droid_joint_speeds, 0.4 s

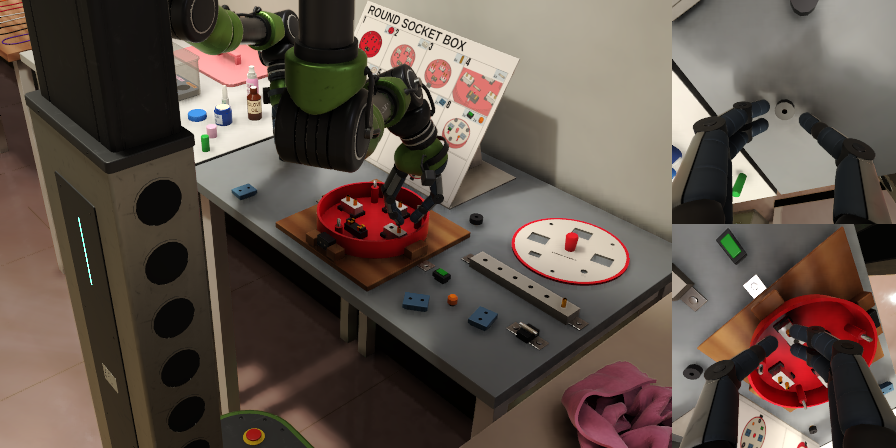R joints -32 -11 91 -30 -67 -109, 364 -80 75, -14 8 -99, -86 49 15, 12, tips 0 -15 145, 12 15 147, -12 14 147. L joints 24 3 70 21 -102 36, 393 324 39, 3 6 -100, -49 -87 -7, 33, tips 0 26 146, 12 -24 147, -12 -24 147. Torso joints 816. Base. Camera -493 -922 836, 53 65 -55, 77 -63 1

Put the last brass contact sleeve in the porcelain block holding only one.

[0.70, -0.07, 0.14, 0.16, 0.19, -0.56, 0.88, 0.000, -0.003, 0.000, 0.000, 0.000, 0.000, 0.000, 0.002, 0.000, 0.00, 0.00, 0.00, 0.00, 0.00, 0.00, 0.74, 0.000, 0.000, 0.000, 0.000, 0.000, 0.000, 0.000, 0.000, 0.000, 0.000, 0.000, 0.000, 0.000]
